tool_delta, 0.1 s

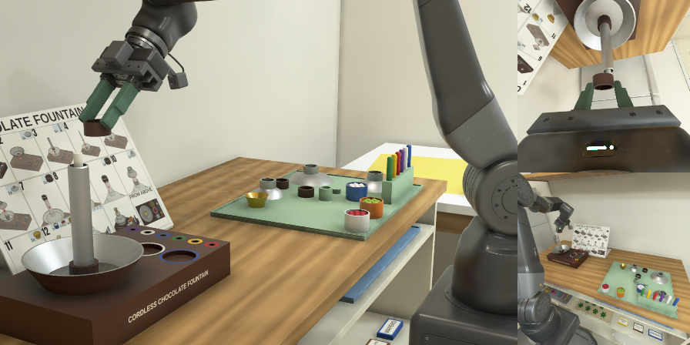R -237 161 1009, -43 71 -56, 79 0 -61, 39. Base. Camera 1296, 0 23 97, 100 0 0

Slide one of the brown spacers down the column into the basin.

R471511531500499500494 B500500500
